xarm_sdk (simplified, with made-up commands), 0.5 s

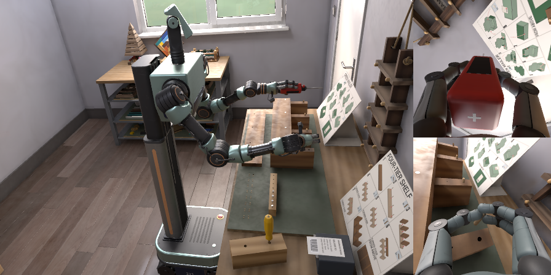R 657 -30 954, 40 83 -40, 91 -29 31, 0, tips 0 -8 129, 12 2 128, -12 7 131. L 590 271 1086, 100 -2 1, 2 65 -76, 35, tips 0 25 144, 12 -28 147, -12 -27 147. Base. Camera 513 -1400 1784, -22 83 -51, 98 20 -10
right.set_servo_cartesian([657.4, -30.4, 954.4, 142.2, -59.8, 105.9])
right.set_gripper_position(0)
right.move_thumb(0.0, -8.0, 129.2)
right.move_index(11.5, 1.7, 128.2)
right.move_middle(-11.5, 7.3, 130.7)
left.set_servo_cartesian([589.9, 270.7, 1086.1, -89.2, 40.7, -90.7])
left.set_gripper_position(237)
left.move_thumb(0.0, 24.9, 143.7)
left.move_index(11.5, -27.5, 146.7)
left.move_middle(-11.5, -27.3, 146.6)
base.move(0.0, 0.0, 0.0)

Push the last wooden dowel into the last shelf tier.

right.set_servo_cartesian([656.6, -32.0, 953.0, 142.3, -59.9, 105.7])
right.move_thumb(0.0, -3.3, 125.8)
right.move_index(11.5, 0.9, 127.8)
right.move_middle(-11.5, 0.8, 127.1)
left.set_servo_cartesian([589.8, 270.3, 1086.8, -89.2, 40.8, -90.7])
left.set_gripper_position(135)
left.move_thumb(0.0, -8.7, 127.2)
left.move_index(11.5, 1.4, 136.3)
left.move_middle(-11.5, -1.1, 138.3)
